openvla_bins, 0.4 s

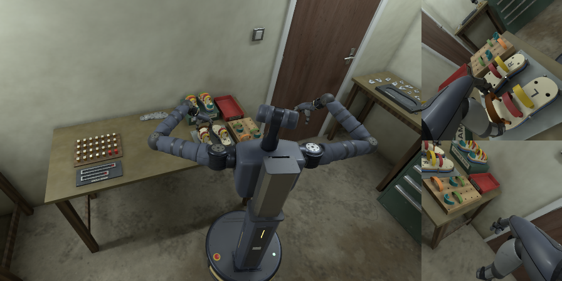R 561 -138 1562, -4 71 70, -62 -57 54, 82, tips 15 -2 124, 24 95 125, 6 95 125, -10 41 66, -21 39 59. L -45 -79 1616, -4 71 71, -94 22 -27, 66, tips 15 -6 124, 24 -87 125, 6 -87 125, -10 -43 56, -22 -42 51. Base. Camera 1143, 4 -71 -70

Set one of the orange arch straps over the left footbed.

128 128 128 128 128 128 217 128 128 128 128 128 128 128 128 128 128 128 128 128 128 128 127 133 133 127 126 128 136 128 128 128 128 128 128 128 128 128 128 128 128 128 128 128 128 128 128
